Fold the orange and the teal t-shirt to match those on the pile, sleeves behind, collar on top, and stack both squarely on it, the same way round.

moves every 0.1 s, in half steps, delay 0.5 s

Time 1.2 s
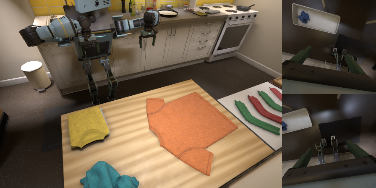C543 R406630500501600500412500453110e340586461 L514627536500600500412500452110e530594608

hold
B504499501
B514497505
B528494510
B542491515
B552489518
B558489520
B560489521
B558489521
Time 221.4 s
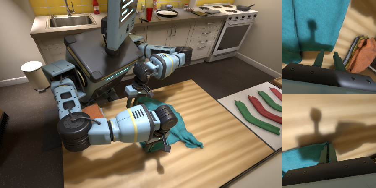C543 R511660329476596487415473454004e449602315 L490645383476596484420471448031e561597441

L580504527512480490500
L576508526510480491500e512498544
L571512526508482491500e509496543
L566516523506484494500
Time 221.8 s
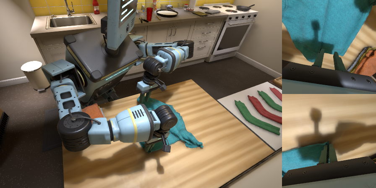C543 R511660329476596487415473454004e449602315 L508641390487598488425482436031e566593452

L561518520506484494500
L556520518506484494500
L547520515505486496500
L537516511503488497500
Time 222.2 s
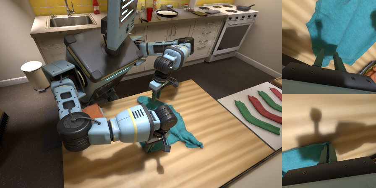C543 R511660329476596487415473454004e449602315 L525643396495600494435492425031e569592463

L521510508
L507504502502498499500
L500500500
hold
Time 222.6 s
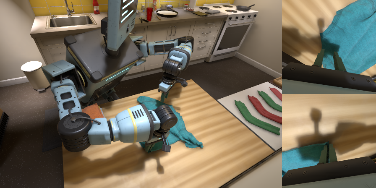C543 R511660329476596487415473454004e449602315 L538646400499600499444498417031e571594470

L500502500
L499512498500498500500
L499522498500494500500
L499532496500490500500
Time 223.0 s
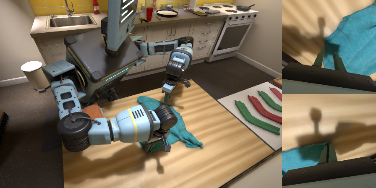C543 R511660329476596487415473454004e449602315 L542648402500600500447500415031e571595473

L499538496500490500500
L499542496500490500500e503512495
L499542496500488500500
L499534496500490500500
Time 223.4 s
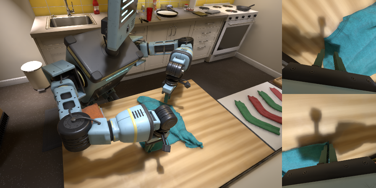C543 R511660329476596487415473454004e449602315 L542650401500600500448500414031e571596472

L501528497500492500500
L501516497
L500506500
hold
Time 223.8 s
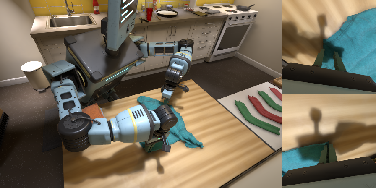C543 R511660329476596487415473454004e449602315 L541658401500600500455500411031e572599471

hold
hold
L499504498500500500495
L499504496500500500490
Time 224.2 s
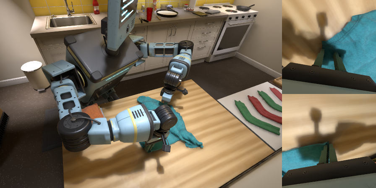C543 R511660329476596487415473454004e449602315 L541662400500600500459500409030e572601470

L499504496
L499504496502500499495
L499504496
L499504496500500500496
L499504496
L499504496500500500494
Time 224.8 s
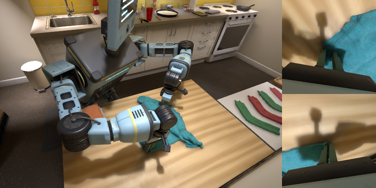C543 R511660329476596487415473454004e449602315 L541662400500600500459500409021e572601470

L496504495500500500494
L496504495
hold
L499504496
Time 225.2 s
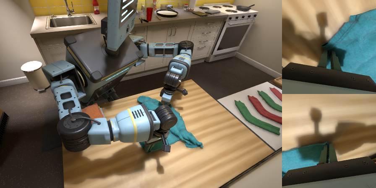C543 R511660329476596487415473454004e449602315 L541662399500600500460500409012e572601469

hold
hold
hold
L500494500
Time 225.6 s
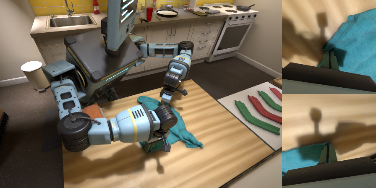C543 R511660329476596487415473454004e449602315 L541662398500600500460500408003e572601468

L503484501500502500500
L508476504
L510472505500502500500
L513472507
L517474507502504499500
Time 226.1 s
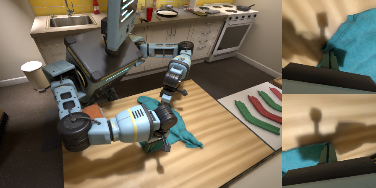C543 R511660329476596487415473454004e449602315 L540662398500600500460500408003e572601468

L522478510504504499500
L525480513506506498500
L530484514505506496500
L532486515507504496500e499488511
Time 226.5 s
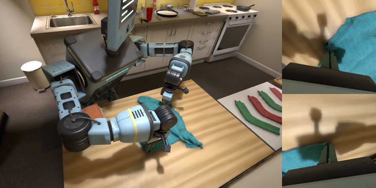C543 R511660329476596487415473454004e449602315 L542658398500600500459500409003e572599469

L530492516507504496500e499488509
L528498514507506496500
L527504512506506498500
L527506512506504498500
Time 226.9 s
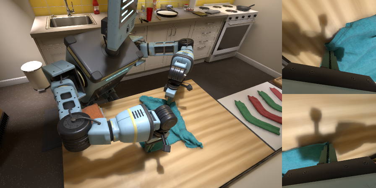C543 R511660329476596487415473454004e449602315 L546653400501600502456502410003e572598472

L523510512505504496500
L520512510505504496495
L518512509505504496500
L514512506
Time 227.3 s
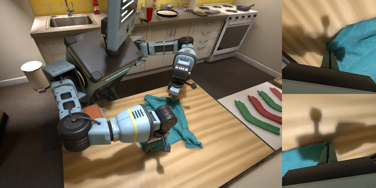C543 R511660329476596487415473454004e449602315 L552651404504600507453508412003e572596474

L508508504
hold
hold
hold
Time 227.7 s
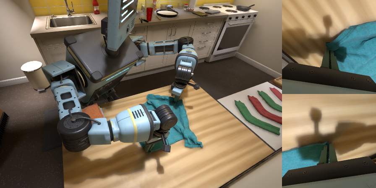C543 R511660329476596487415473454004e449602315 L557653406506599511450512414002e572597475

hold
hold
hold
L507500502502502499500
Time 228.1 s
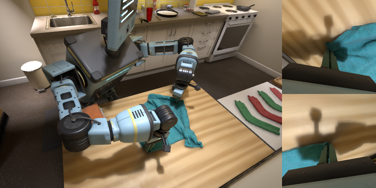C543 R511660329476596487415473454004e449602315 L559655407507599512449514415002e572598476

L514500504504504499500
L518502505504504499500
L521502506503506497500
L523502507503506497500
L526502509503506497500
L526504509503506497500
L523502507503506497500
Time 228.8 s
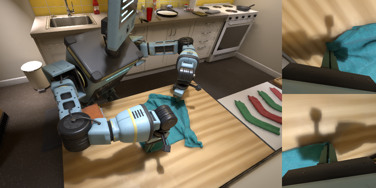C543 R511660329476596487415473454004e449602315 L561655408508599513448515416002e572598476

L519502507503504497500
L514500506e499492503
L509500501502502499500
hold
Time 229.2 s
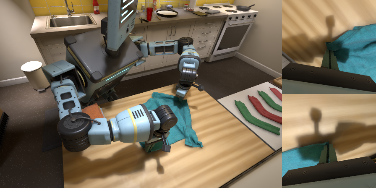C543 R511660329476596487415473454004e449602315 L566655409510598515445518419002e572598477

hold
hold
hold
hold
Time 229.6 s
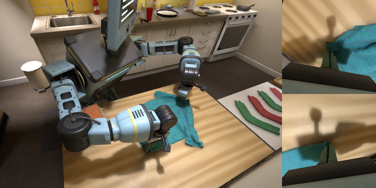C543 R511659329476596487415473454004e449602315 L570655411512598517443521420002e572598478

hold
L497506503
L496510508
L495514510
L493514511500500500512
L495514512
L499510515500500500515
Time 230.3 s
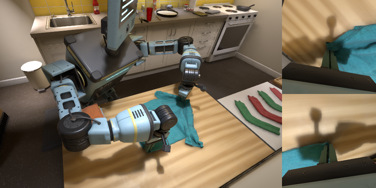C543 R511660329476596487415473454004e449602315 L570656410512598517443521421002e572597477

L503506516
L506502513500500500506
L507494508
L506490505
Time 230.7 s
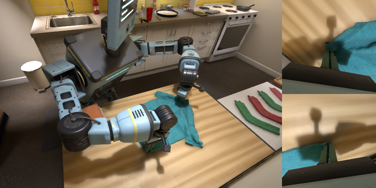C543 R511660329476596487415473454004e449602315 L569658412512598517443521421009e572599479

L503492501
hold
L500498500
hold
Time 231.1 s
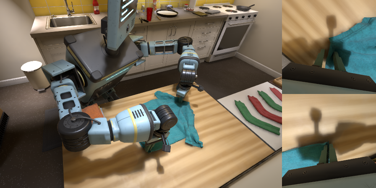C543 R511660329476596487415473454004e449602315 L569660415512598517443521421030e573600482

L500496500500500500503
L501480497498496501500
L503460495498492501500
L505448490497488503500
L507448483497486503500
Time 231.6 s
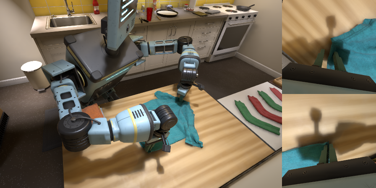C543 R511660329476596487415473454004e449602315 L570658416512598517443521421030e573599483

L508454479495482504500e495478485
L511462474495476504500e495478483
L513468467492472502500
L515474460492470502500
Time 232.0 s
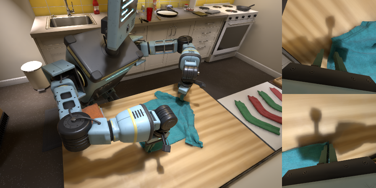C543 R511660329476596487415473454004e449602315 L570654415512598517445520419033e572597483

L516480457492470502500
L516486457492470502500
L515492460494472500500
L513496467494476500500
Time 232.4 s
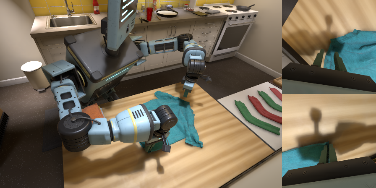C543 R511660329476596487415473454004e449602315 L572644411507599514456516411033e571593480

L507500481496486501500
L502500493
hold
hold
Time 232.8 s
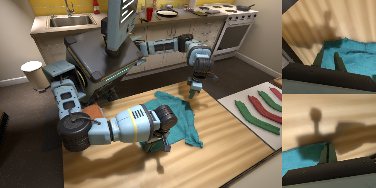C543 R511660329476596487415473454004e449602315 L575639402502600510477510403033e571592473

hold
R503500503 B500500498
R508500506498498501500 B500500496
R513500508 B500500492
